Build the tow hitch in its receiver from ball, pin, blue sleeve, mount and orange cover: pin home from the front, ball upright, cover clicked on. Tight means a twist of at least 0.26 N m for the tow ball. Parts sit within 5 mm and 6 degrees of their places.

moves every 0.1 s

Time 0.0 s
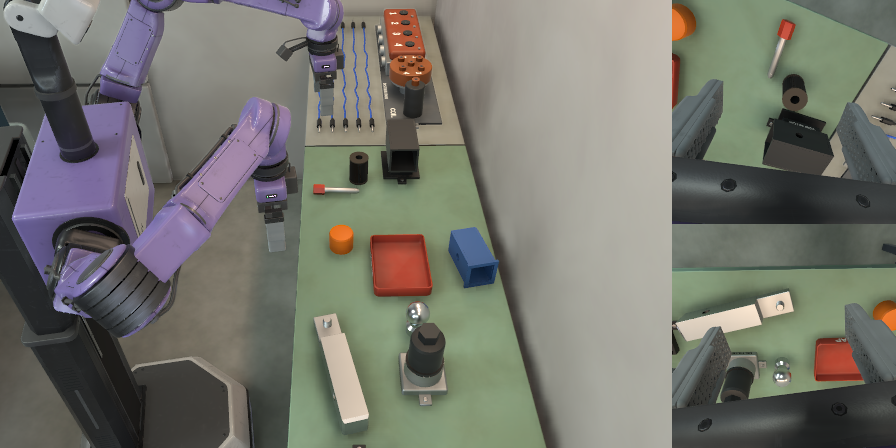C544 R472688443500600500483500598094e435641368 L492691554500600500483500598094e409625559

hold
B502500496
B507500484
B514500468
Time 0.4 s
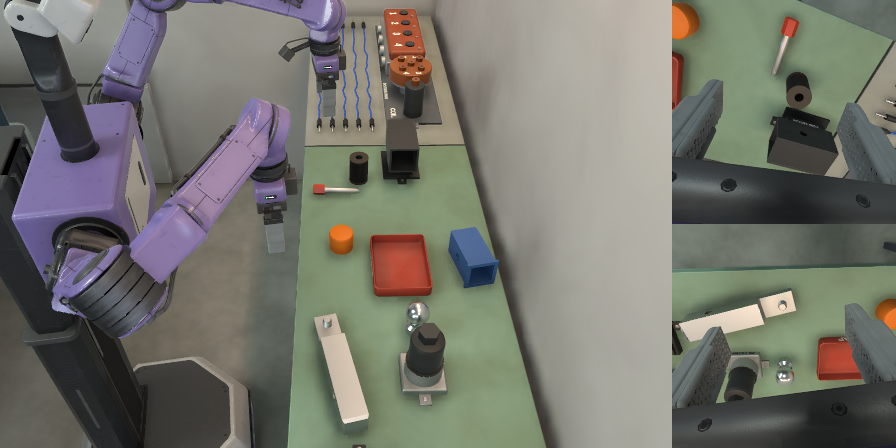C544 R472687441500600500485500599094e435641368 L495691551500600500485500599094e411625559

R502501499 L503501498 B521499451
R503501497 L504501497 B527498438
R502501497 B532498428
B535498424
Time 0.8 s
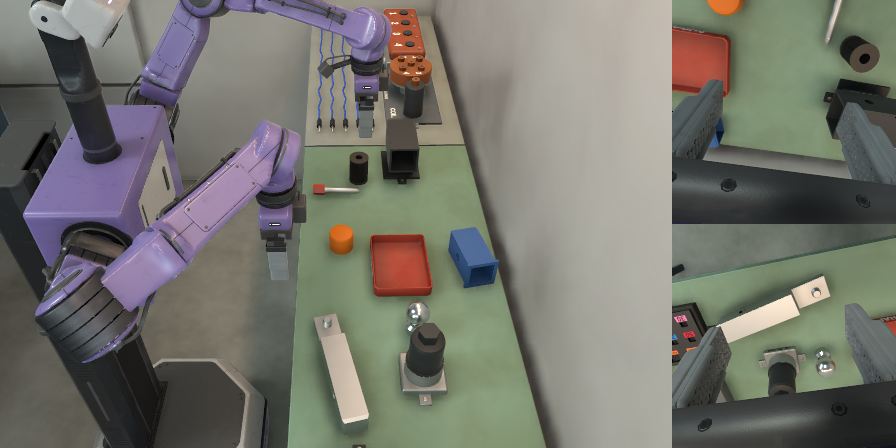C544 R477688424500600500502500600094e427641359 L519691529500600500502500600094e434626552

L500500499 B535498423
B534498423
B531498430
B527498439
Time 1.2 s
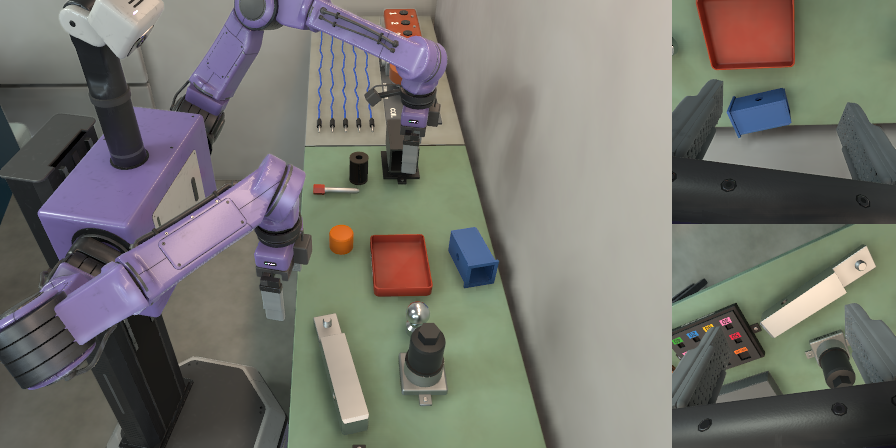C544 R479688404500600500523500597094e416641351 L541692498500600500523500597094e464626537

B521499453
B514499469
L498499503 B507500486
R499499504 L498499505
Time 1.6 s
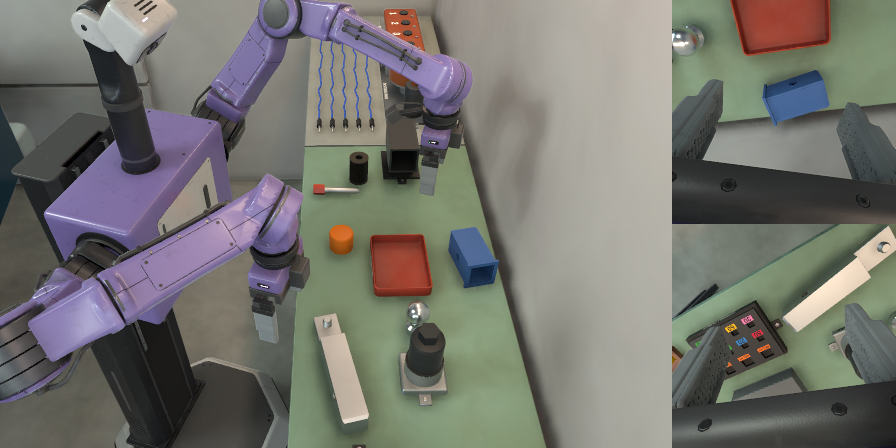C544 R479688396500600501530499595094e411641347 L548692485500600500530500595094e476626528

hold
L499499502
hold
hold
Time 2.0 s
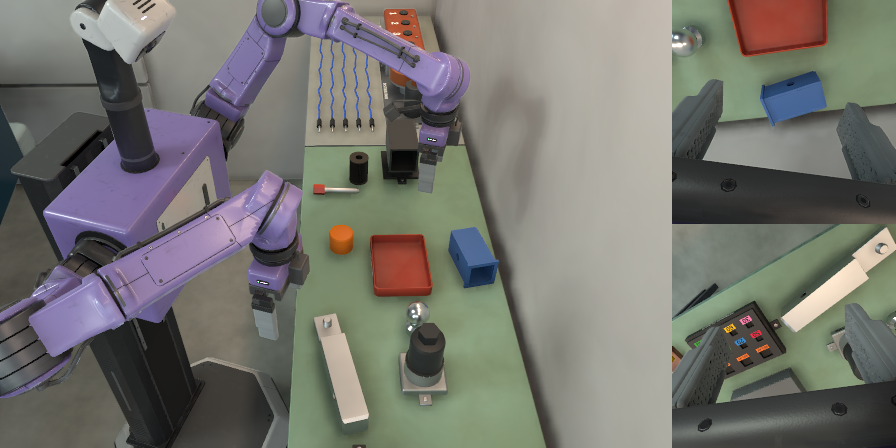C544 R479688397500600500530500595094e411641348 L547691486500600500530500595094e476626529

hold
hold
hold
L503505500500503500500
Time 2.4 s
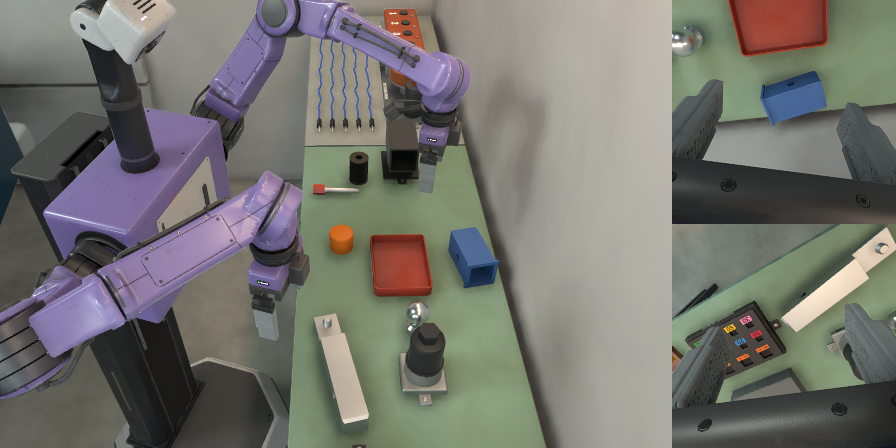C544 R478688397500600500530500595094e411641348 L547691486500600500530500595094e476626529

L507511498500507500500
L513520497500512500500
L518527496500517500500
L522533496500521500500
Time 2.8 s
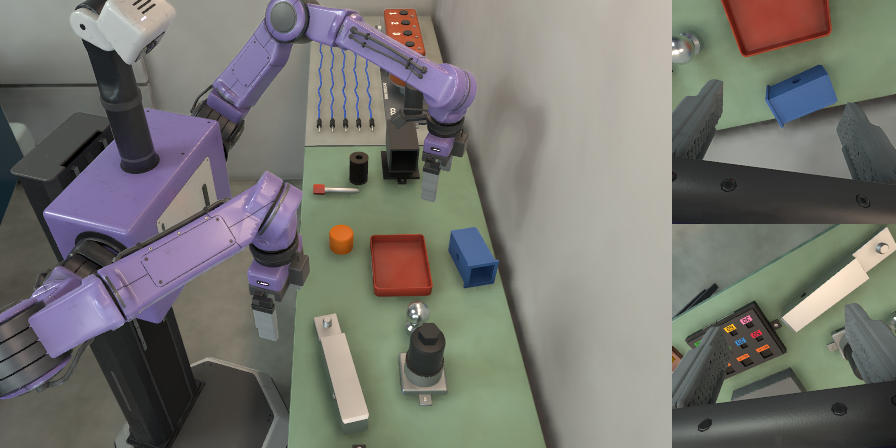C544 R478688397500600500530500595094e411641348 L551698485500600500543500590094e480628528

L525537495500523500500
L526540494500524500500
L526541494500525500497
L526540494500526499500
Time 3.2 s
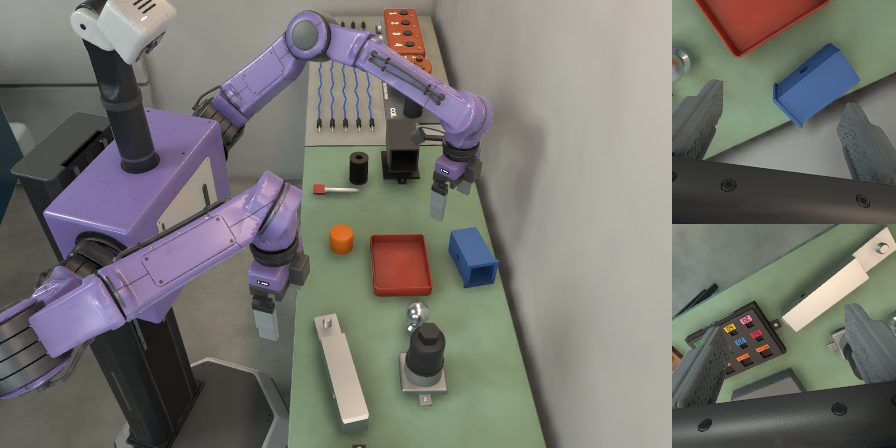C544 R479688397500600500530500595094e411641348 L560711483499600501566500575091e489637526

L526540495500526499500
L527540495499525499500
L527541494499525500500
L527541494499525499500
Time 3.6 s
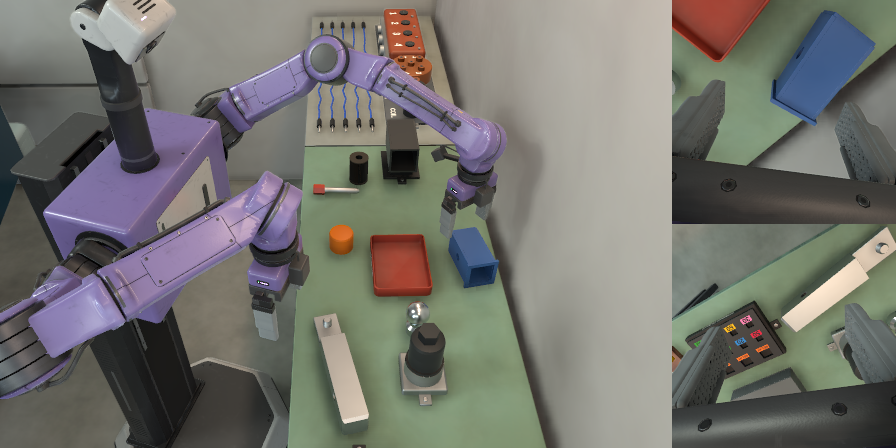C544 R478688397500600500530500595094e411641348 L569724481499600500585501553091e497648523

L526540494500525499500
L525537495500524499500
L522533495500521499500
L517526496500516499500
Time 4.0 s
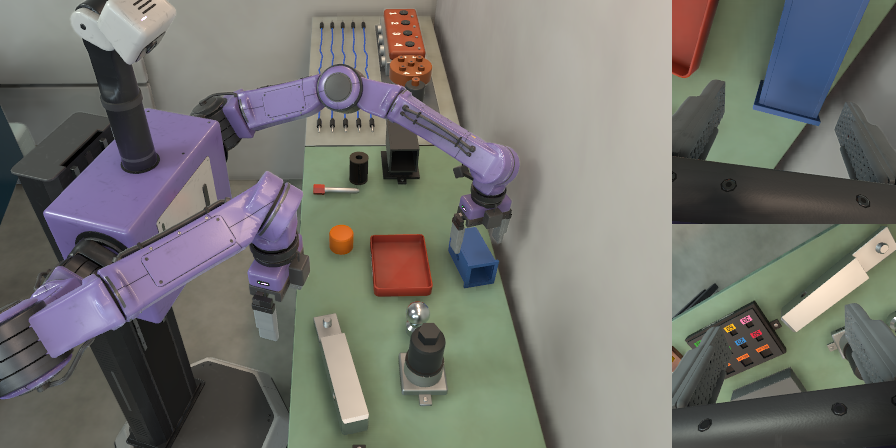C544 R479688397500600500530500595094e411641348 L576736480500600500596500529091e503661517

L512519497500512499500
L507510498
hold
L501501499
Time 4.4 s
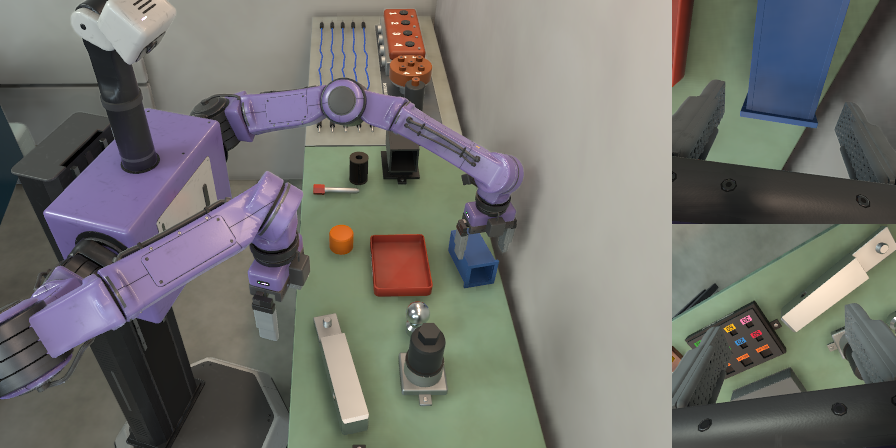C544 R479688397500600500530500595094e411641348 L579740479500600500598500521091e505667515

hold
L500500500500500500500
hold
L500503500
L500509499
L500518499
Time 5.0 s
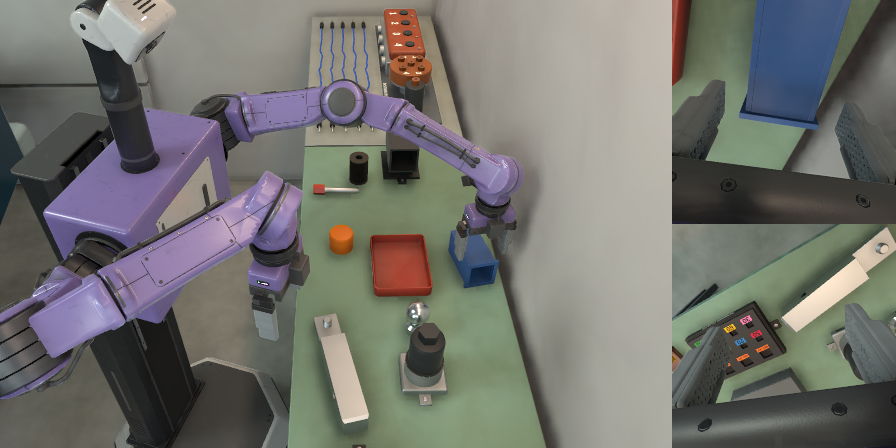C544 R478688397500600500530500595094e411641348 L579741479500600500598500521091e505668514

L500527500
L500534500
L500537500
L500533500
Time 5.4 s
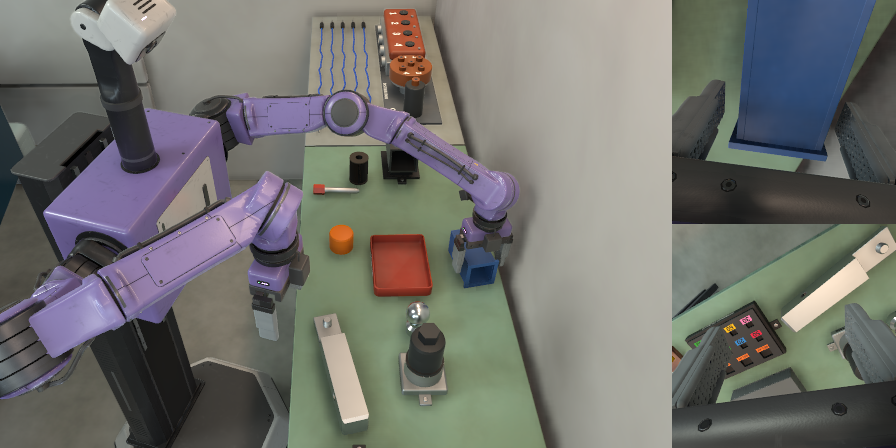C544 R479688397500600500530500595094e411641348 L579752479500600500598500521091e506673513

L500527500
L500518500
L500510500
hold
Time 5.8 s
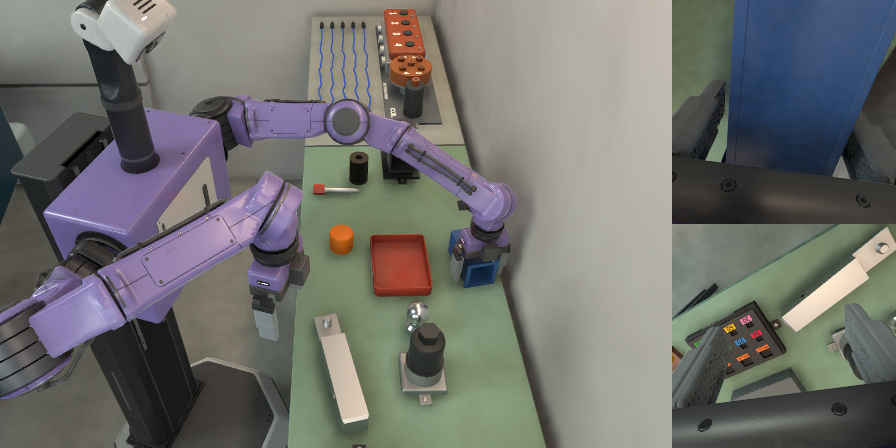C544 R479688397500600500530500595094e411641348 L579758479500600500598500521091e507677512

hold
hold
L499500500500500500460
L500500500500500500460
L500500500500500500460
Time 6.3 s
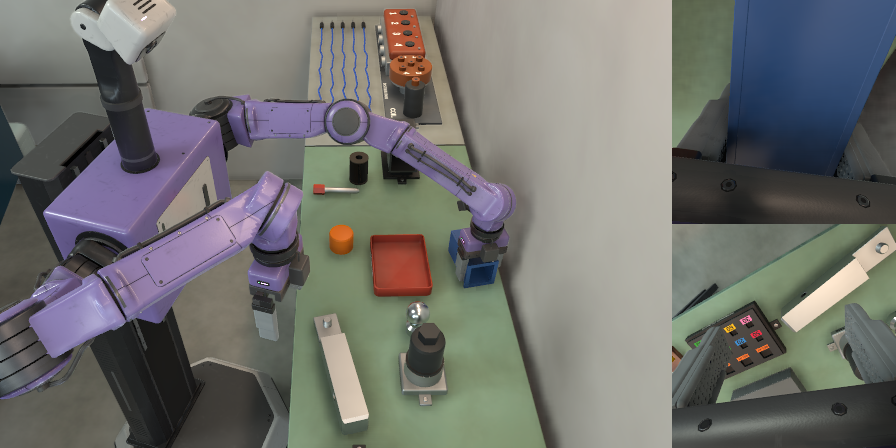C544 R479688397500600500530500595094e411641348 L579758479500600500598500521067e507677512

L500500500500500500490
L500500500500500500490
L500500500500500500490
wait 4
L500492501500501500500
L499483502e500490507
L494470509501503500500e499476517
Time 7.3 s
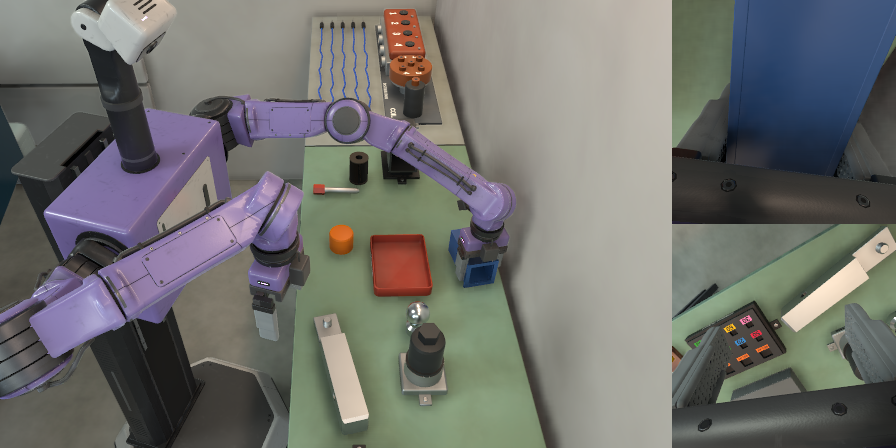C544 R479688397500600500530500595094e411641348 L579757479500600500598500520067e506676513

L487462519503504500500
L476465533504506500500
L468474546504507501500
L461485555504508501500
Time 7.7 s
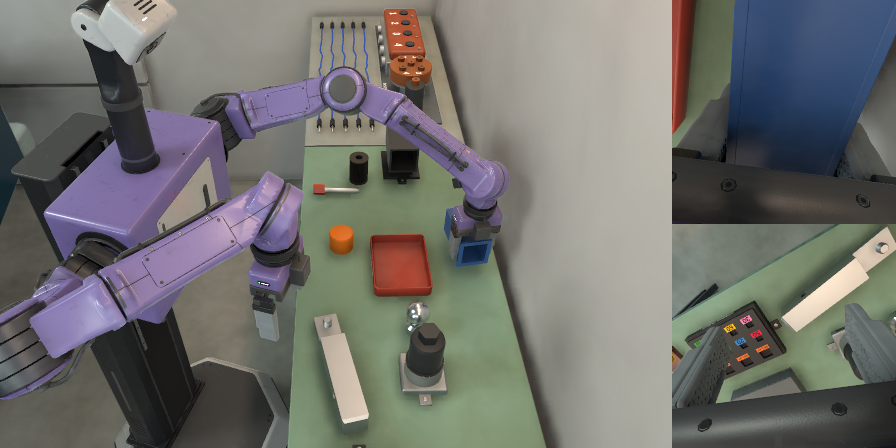C544 R479688397500600500530500595094e411641348 L573747487501600503599499515067e504663524

L459491558504509502500
L458493559505509501500
L458493558505509501500e473477553
L458492558505509501500
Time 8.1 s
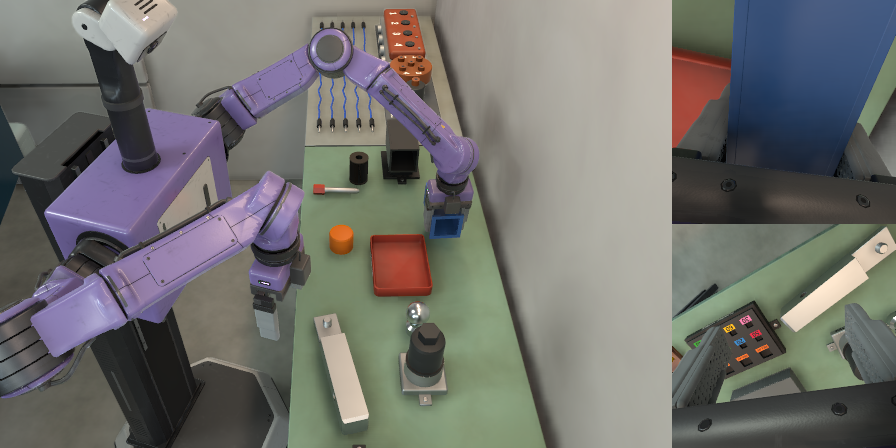C544 R479688397500600500530500595094e411641348 L561745506501600507600499505067e496652542

L458494557505508501500
L460498555505508501500
L464504550505508501500
L472511541504507501500
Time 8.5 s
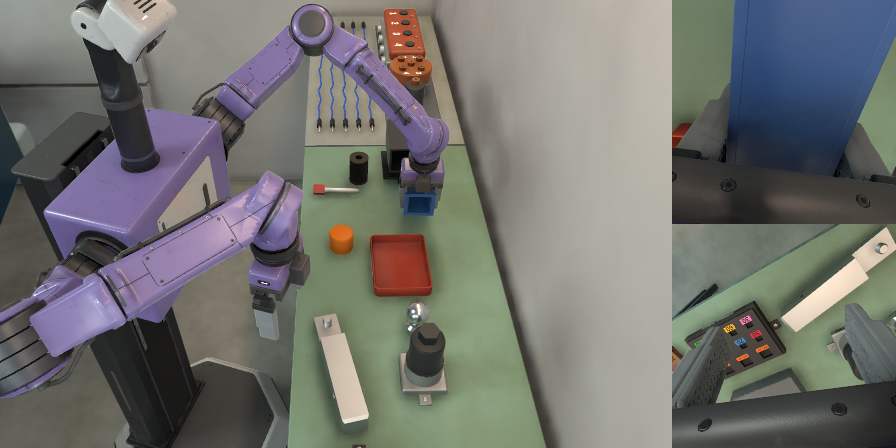C544 R479688397500600500530500595094e411641348 L548744525501599511600499495067e486648558

L481517533503506501500e487509524
L488516526e492511518
L492512522502502501500
L495505514502501500500
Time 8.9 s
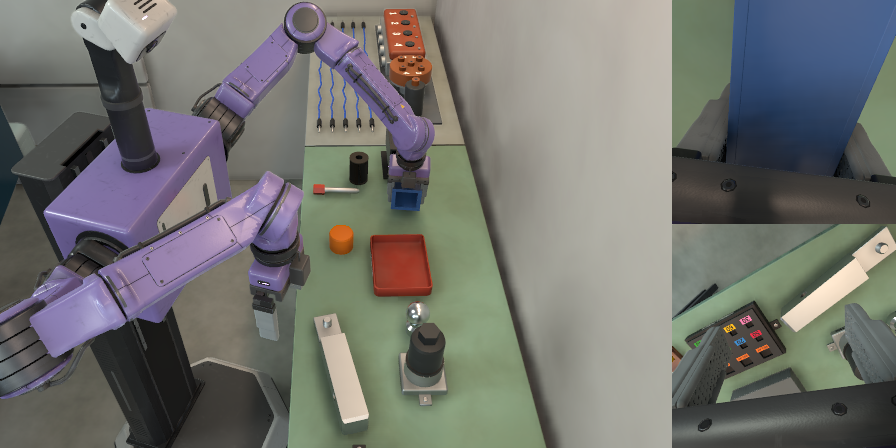C544 R479688397500600500530500595094e411641348 L543750534501599513599501490067e482651566

L496501508
hold
hold
hold
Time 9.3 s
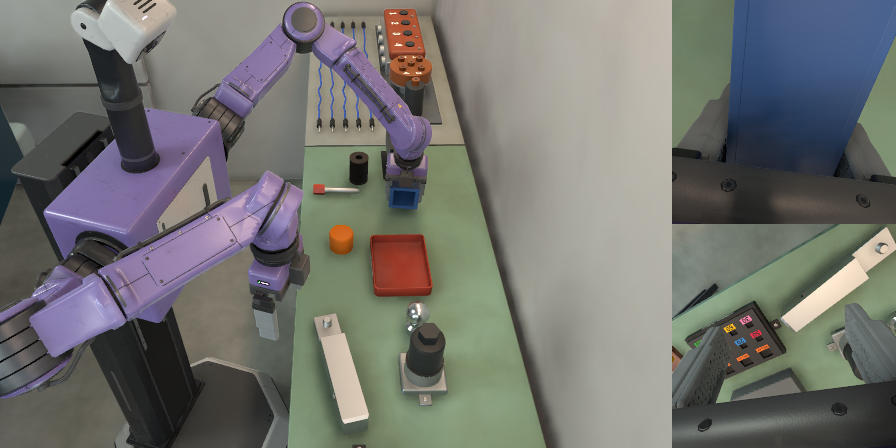C544 R479688397500600500530500595094e411641348 L542751536501599514599501490067e481652567

hold
hold
L499497503502500500500
L499497504
L499497506
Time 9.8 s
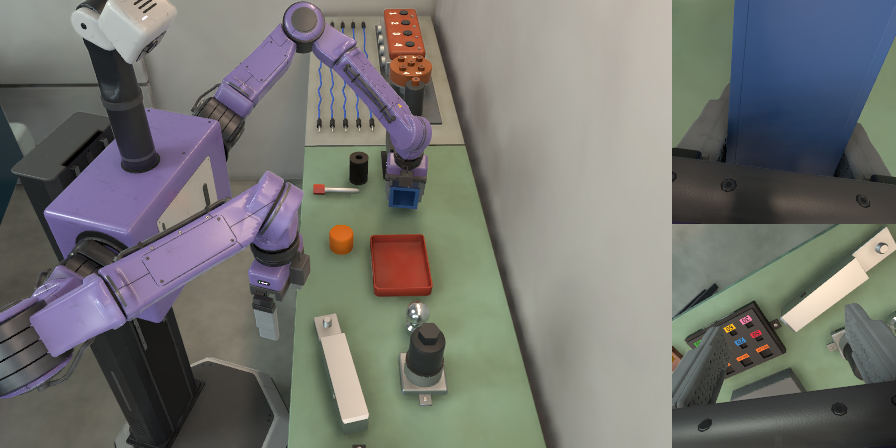C544 R479688397500600500530500595094e411641348 L542751537501599514599501490067e481651567

L499497506
L499498506
L498498505
L498500503
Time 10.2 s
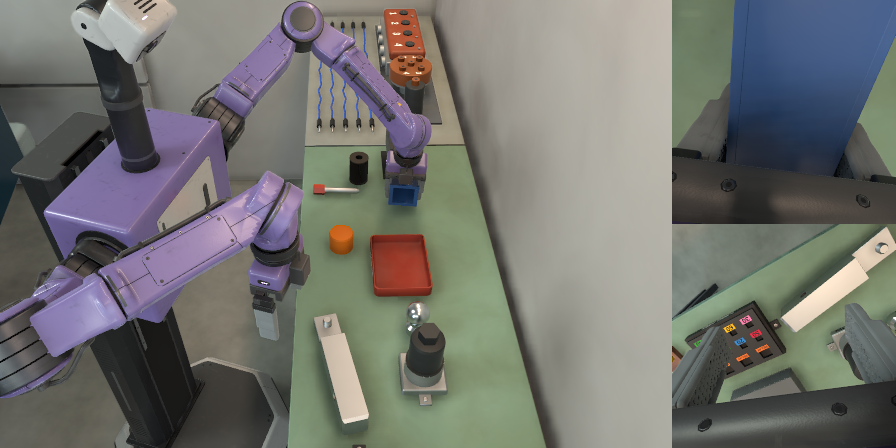C544 R479688397500600500530500595094e411641348 L542750539501599515599501490067e480652568

L497500503
L497500503
L497500504
L498498504500499499500
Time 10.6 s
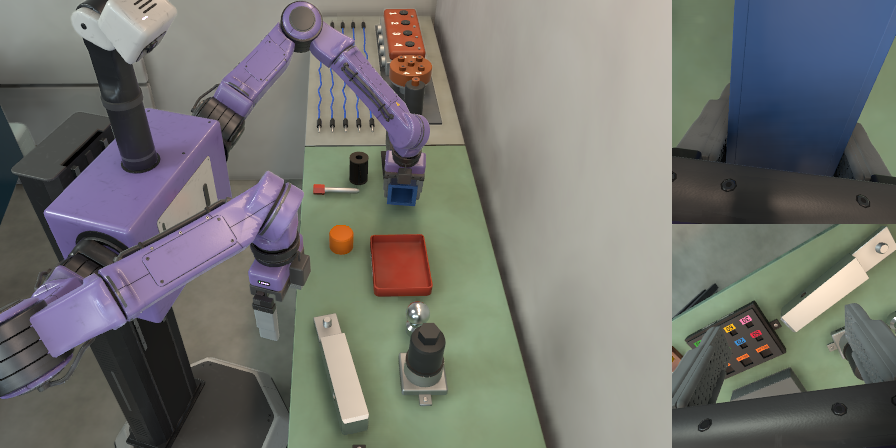C544 R479688397500600500530500595094e411641348 L541751540501599515599501490067e479652568

L500497504
L501496504499497500500
L502496505498497500500
L502495505497496500500
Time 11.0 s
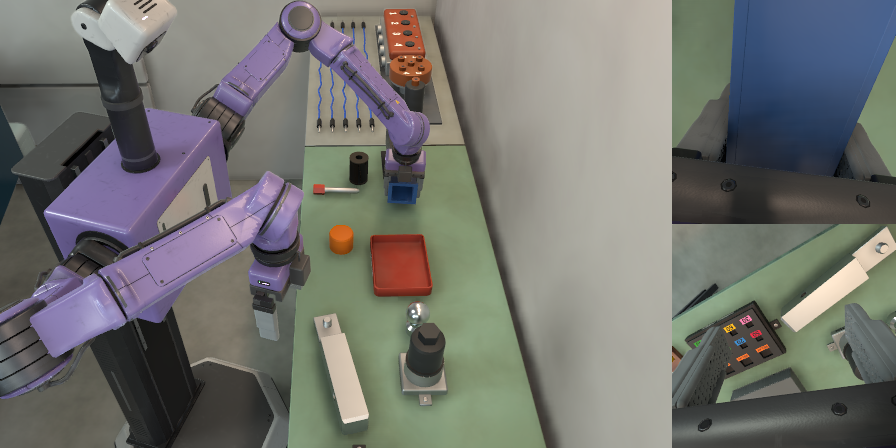C544 R479688397500600500530500595094e411641348 L541751542501599513600500491067e478652570

L502495505497496500500
L502494505497496500500
L502495504498497500500
hold
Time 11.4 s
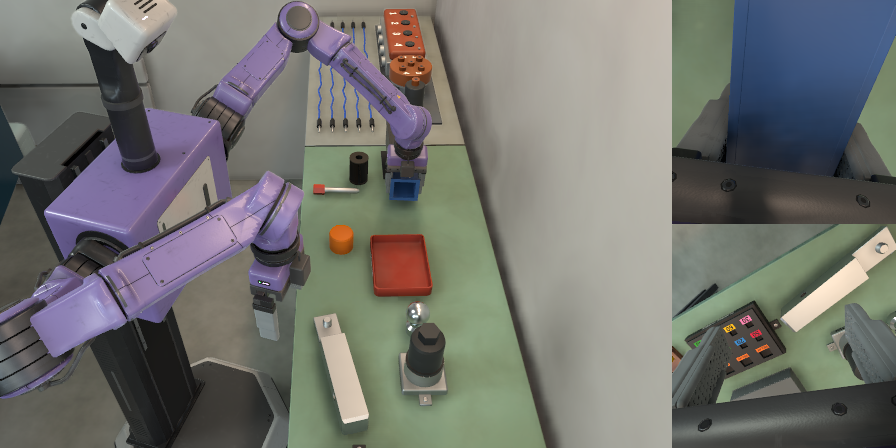C544 R479688397500600500530500595094e411641348 L542750543500600509600500495067e477653572

L500497501
L500497500
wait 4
L499497500
hold
hold
hold
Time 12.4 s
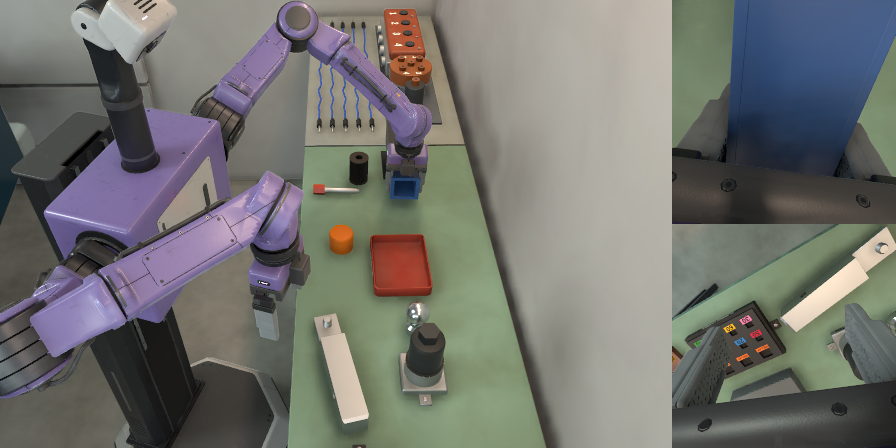C544 R479688397500600500530500595094e411641348 L542749544500600509600500496067e477653572

L501496504499498500500
L502495509497496500500
L503494516497496500500e490510513
L502495522497497500500e489511514
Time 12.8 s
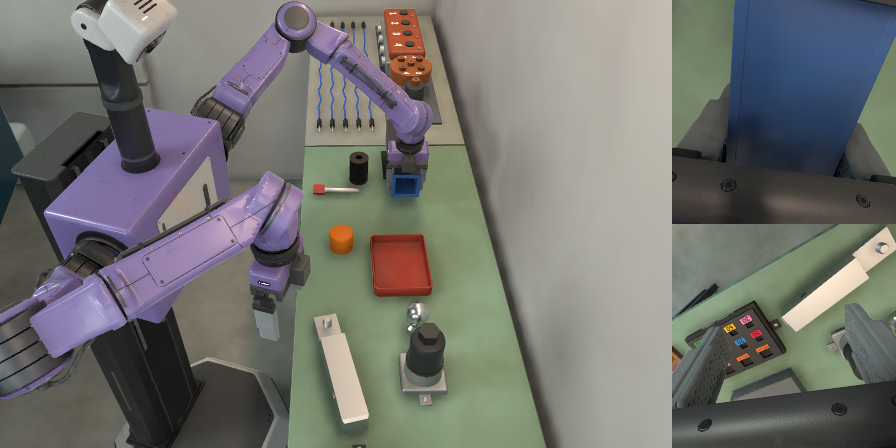C544 R479688397500600500530500595094e411641348 L543749546500600506600500499067e475655574

L501496528
L500497530500499500500
L499497529
L499497525
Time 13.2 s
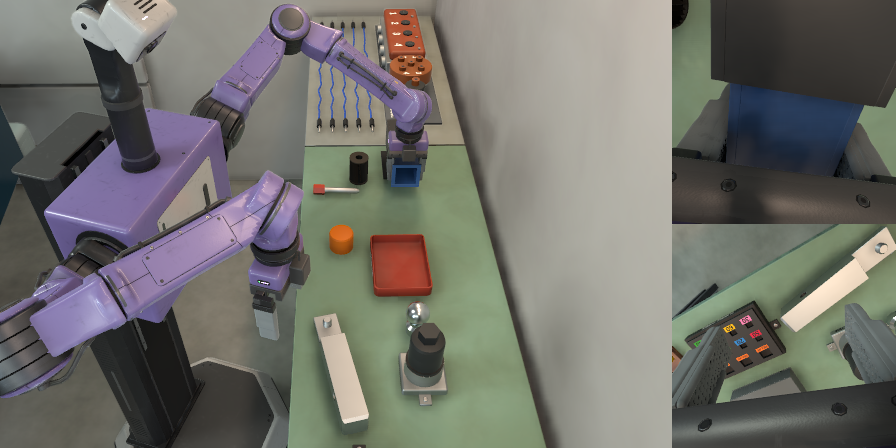C544 R479688397500600500530500595094e411641348 L543748555500600504600500500067e471658578

L499497517
L499499509500500500521
L499499502
hold
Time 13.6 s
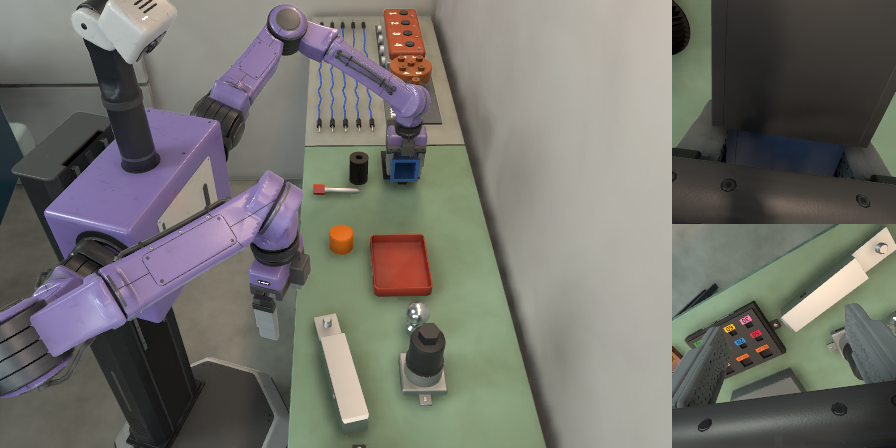C544 R479688397500600500530500595094e411641348 L543749560500600504600500500067e470659580

L500498499
hold
hold
hold
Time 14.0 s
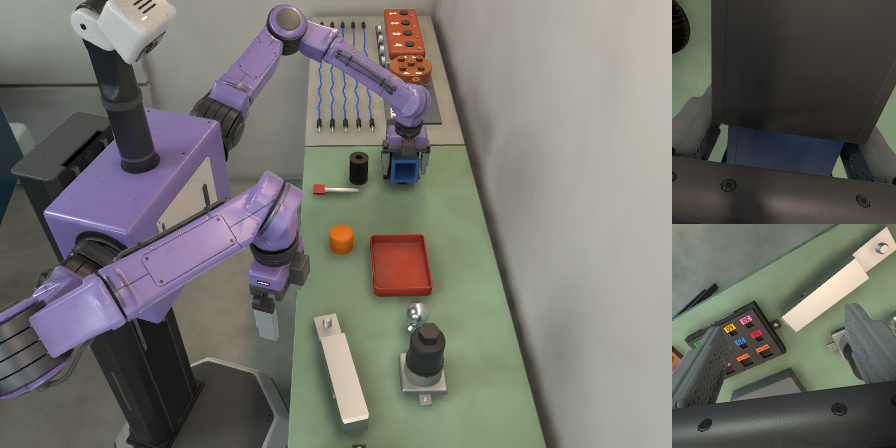C544 R479688397500600500530500595094e411641348 L543748559500600504600500500088e470659580

hold
hold
hold
hold
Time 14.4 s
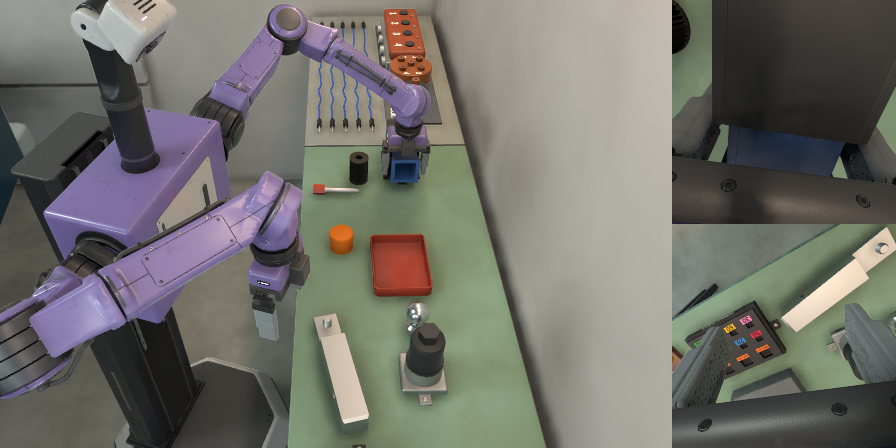C544 R479688397500600500530500595094e411641348 L543748560500600504600500500088e470659579

L500493500
L500485500
L500472500e492490500
L500463499e490485498
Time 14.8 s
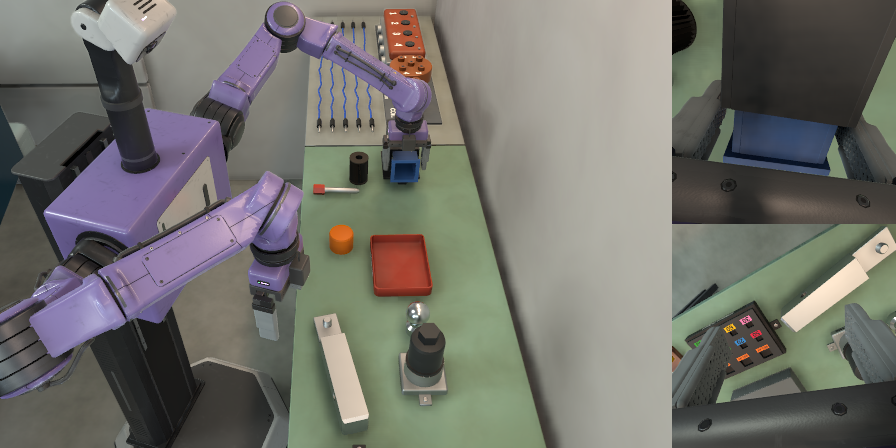C544 R479688397500600500530500595094e411641348 L543743560500600504600500500088e469657579

L499457499e491471489
L499458500e494457476
L500464500e497456472
L500473500e499465474
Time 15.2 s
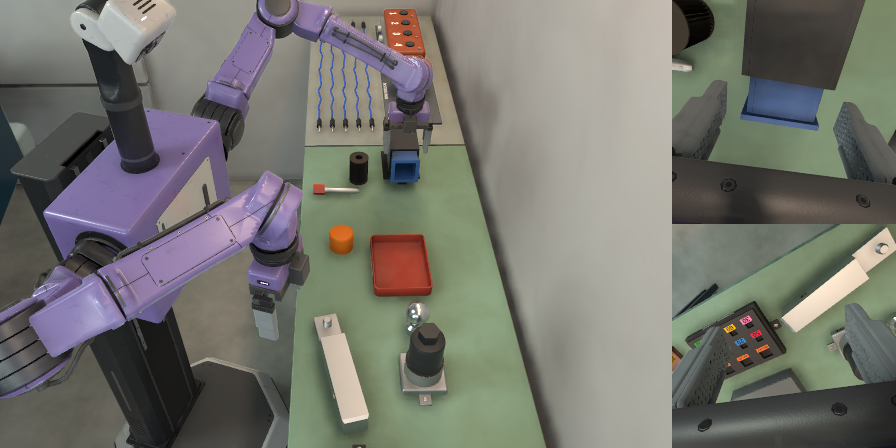C544 R478688397500600500530500595094e411641348 L543731560500600504600500500088e467646574

L500484499e499480484
hold
hold
hold
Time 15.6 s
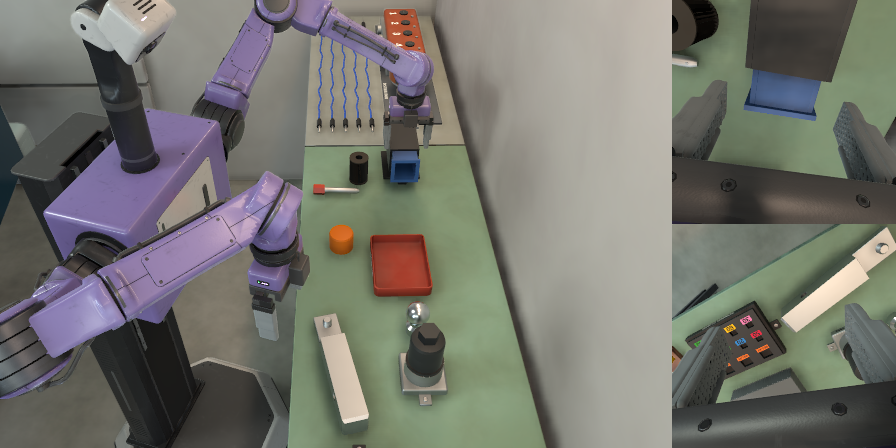C544 R478688397500600500530500595094e411641348 L543727559500600504600500500088e466641570

hold
hold
L500500500 B497500496
B490500486
B478501470
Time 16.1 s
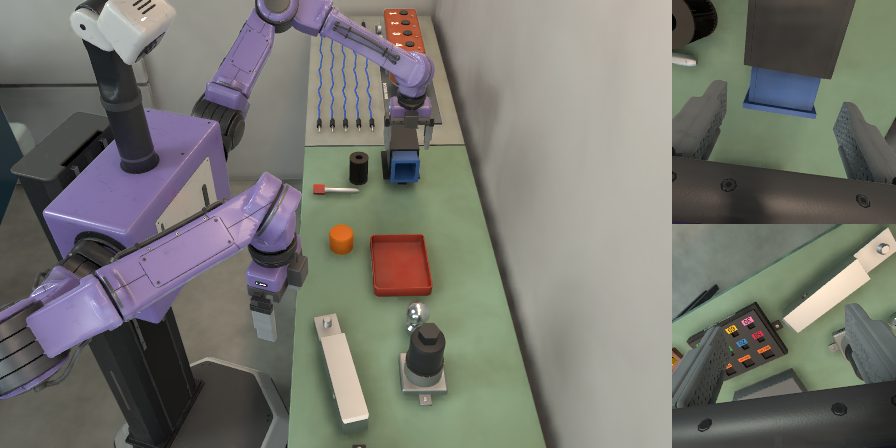C544 R477688397500600500531500595094e408641348 L544727558500600504600500499088e466641569

L498498499 B467501454
R494498499 B457502441
L497497498 B450503432
R497499500 B445504423
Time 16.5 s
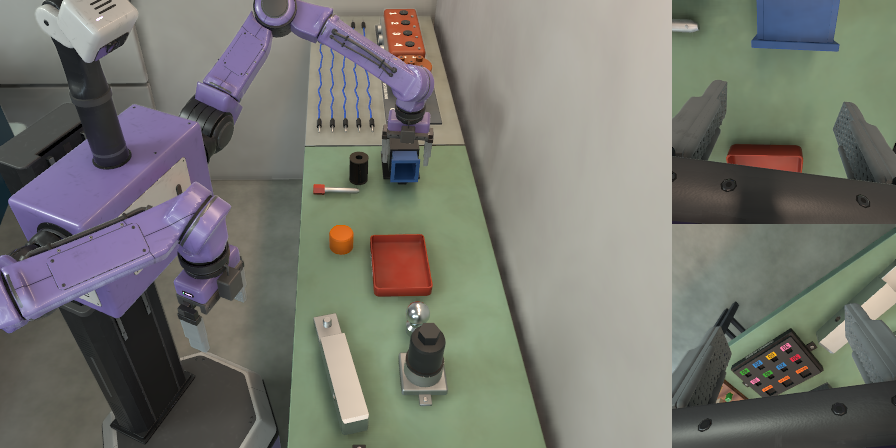C544 R450688391500600500545500589094e375641354 L541727540500600504599500484088e467641564

B443504422
B445504425
B449503431
B457503439
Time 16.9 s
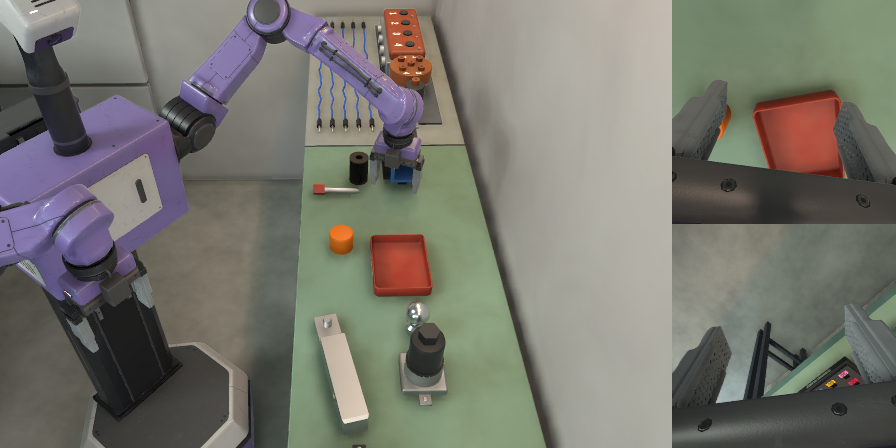C544 R412688391501600500563500578094e331641370 L533727518502600504593500463088e465641556

B465502452
L502501500 B476501467
R504501499 B488500486
L502501502
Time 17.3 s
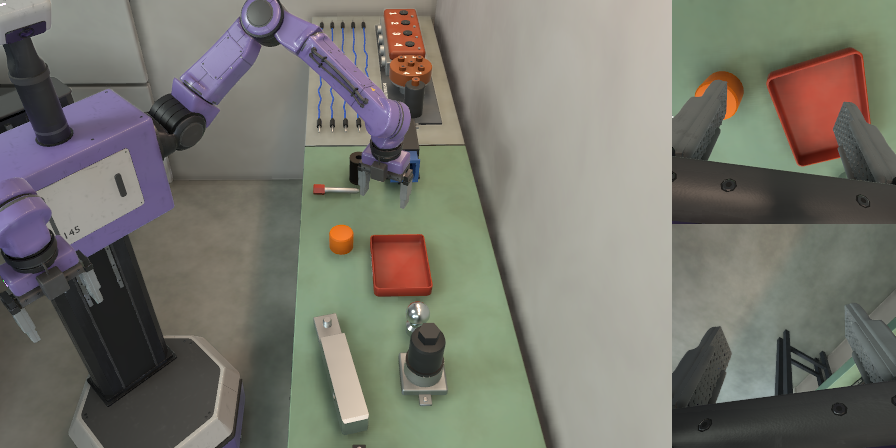C544 R394687394501600500570499571094e312641381 L527726508502600504589500454088e464641553

L503502501
hold
hold
hold
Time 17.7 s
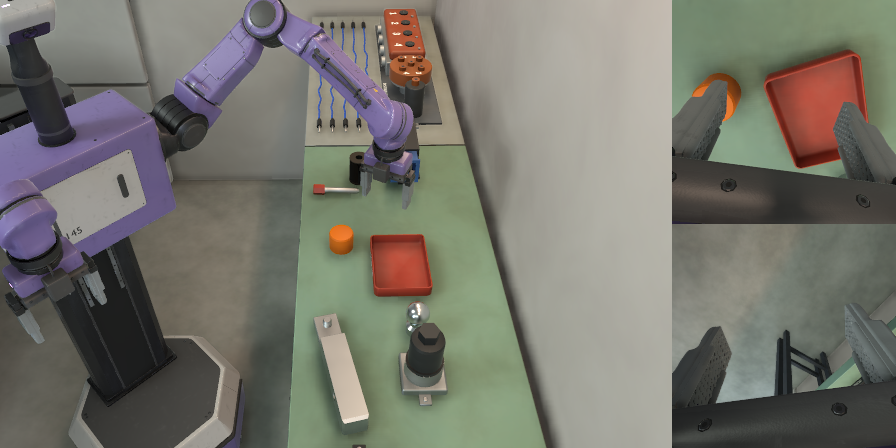C544 R396688394500600500570500571094e313641381 L528727508502600504589500454088e464641553

hold
hold
hold
L497502493500498500500
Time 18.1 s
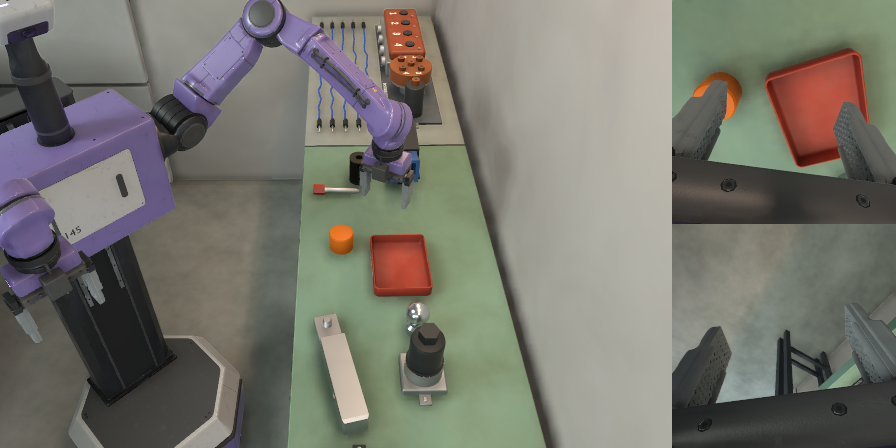C544 R395688394500600500571500571094e312641381 L528727508502600504589500454088e464641553

L491503485500497500497
L484505472500494500500
L479507462499492500500
L474510452499489500500
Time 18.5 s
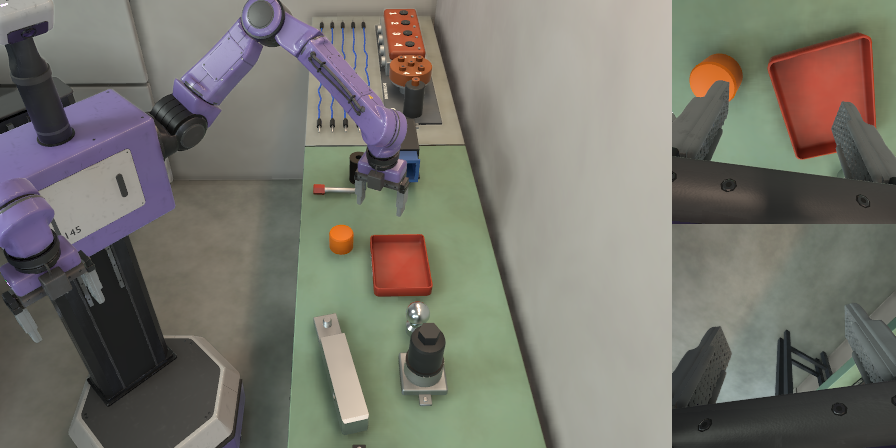C544 R395688394500600500571500571094e312641381 L524728501502600504591500459085e464639548

L470511446499488500500e503489465
L468512442499487500500e503490460
L467512440499487501497e503492457
L469512439499486501500e502494453
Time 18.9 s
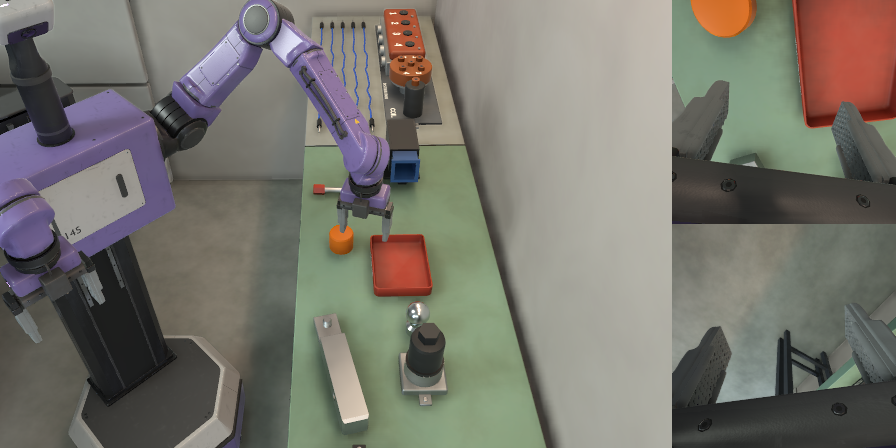C544 R395688394500600500571500571094e312641381 L514732483501600503596500473082e465635536

L471512438499486501500e502496450
L476512436498486500500
L480513435498487500500
L486513433498487500500
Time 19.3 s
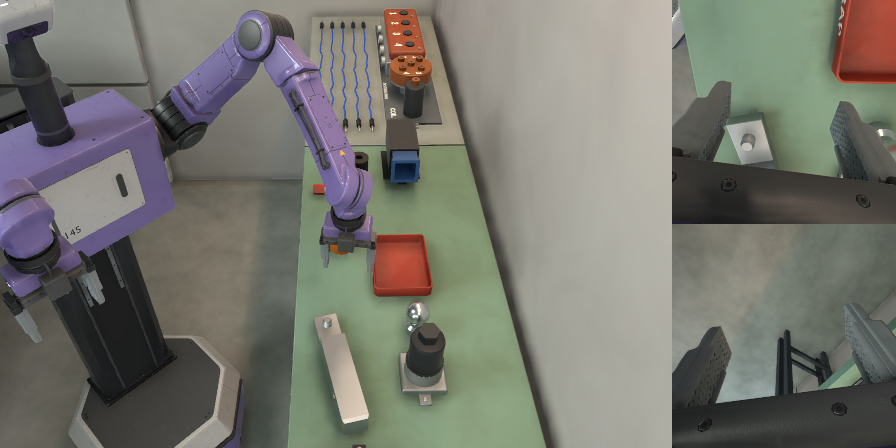C544 R395688394500600500571500571094e312641381 L505736462500600503599500488082e465634518

L491513433499487500496
L495512432498486500500
L498512431498486500500
L499511431498486500500
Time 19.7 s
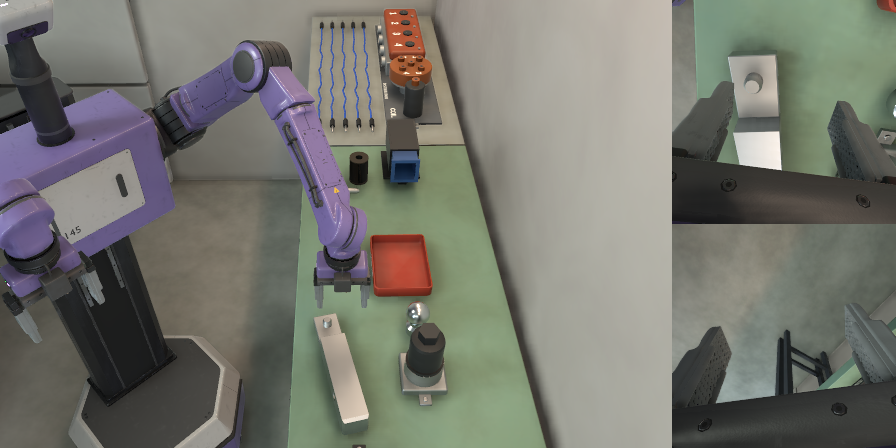C544 R395688394500600500571500571094e312641381 L502740443500600502600500502078e465640499

L500511432498487500500
L500510437499488499500
L501509445499490499497
L501507457499492499497
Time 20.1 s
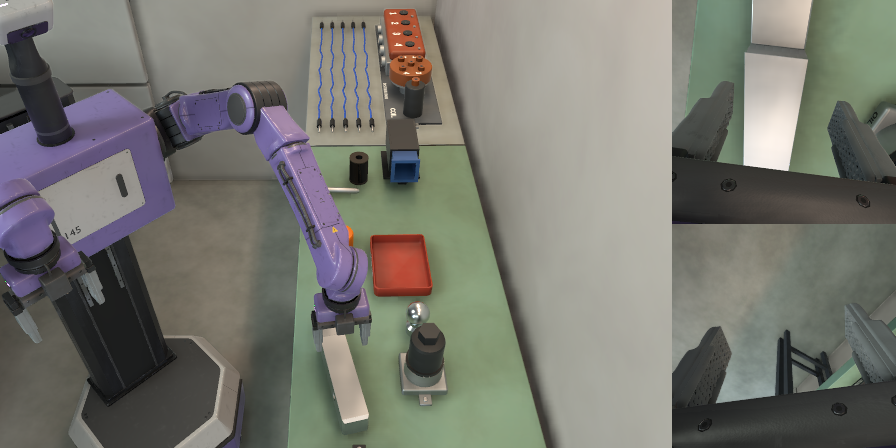C544 R395688394500600500571500571094e312641381 L502744419499600501598500518075e463652483

L501504469499494499500
L501502482
L501500492499498500500
hold
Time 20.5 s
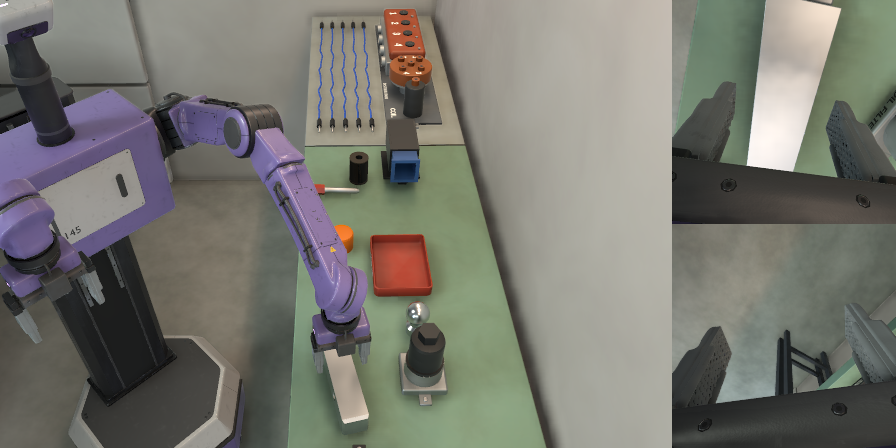C544 R395688394500600500571500571094e312641381 L502746411500600501597500523075e462658477

L501500500
hold
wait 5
L501500501
hold
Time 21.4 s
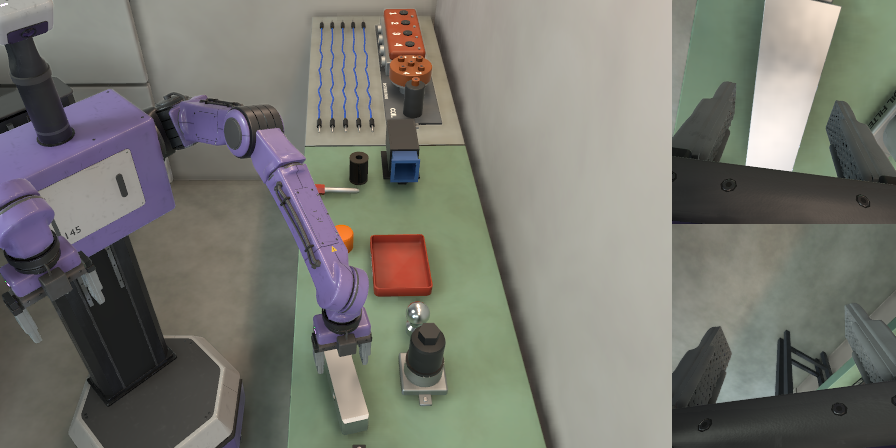C544 R395688394500600500571500571094e312641381 L502746411500600500597500523075e462658477

hold
L500508500
L499516501500500499500
L499528501
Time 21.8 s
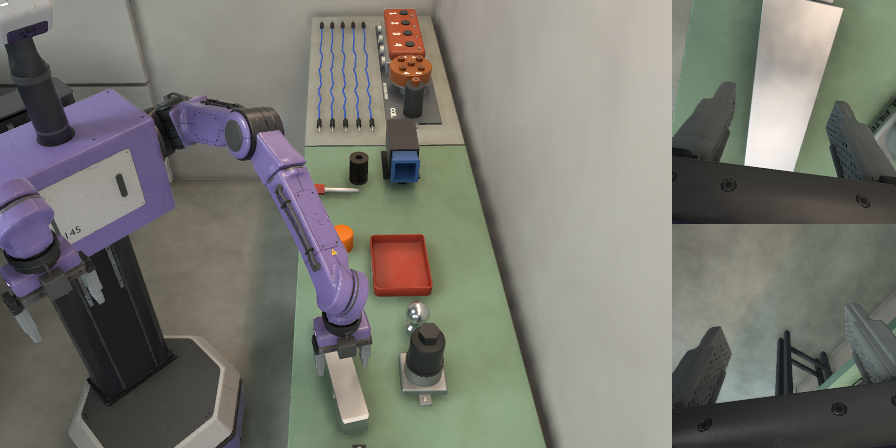C544 R395688394500600500571500571094e312641381 L502749411500600500597500523075e462659477

L500534501
L500534500
L500527499
L500516500
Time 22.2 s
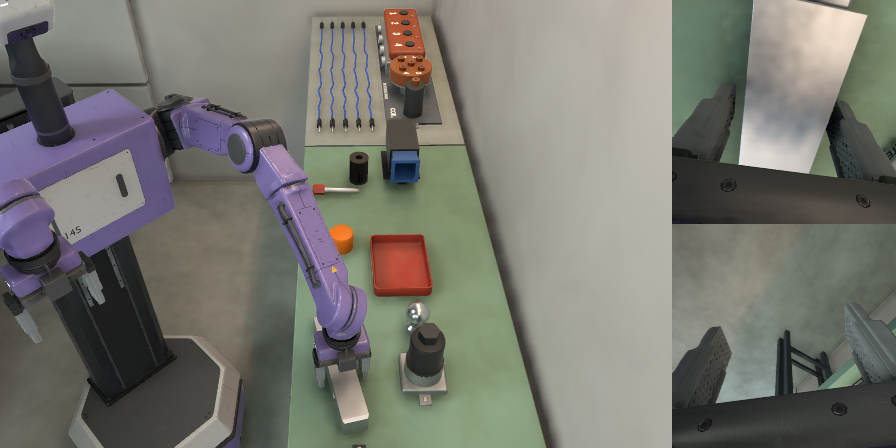C544 R395688394500600500571500571094e312641381 L502759411500600500597500523075e463665475

hold
hold
L500500500
L500500500500500500460
